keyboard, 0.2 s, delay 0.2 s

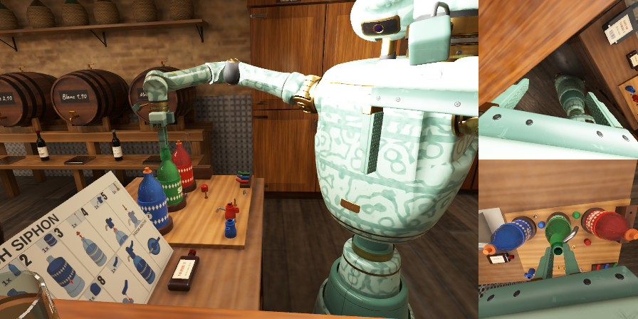R -282 263 963, 0 100 0, -2 0 100, 20. L 191 122 273, 0 100 0, -56 0 83, 110. Base. Camera 531, -1 33 95, 100 4 0

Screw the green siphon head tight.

R> f1 e23 x19
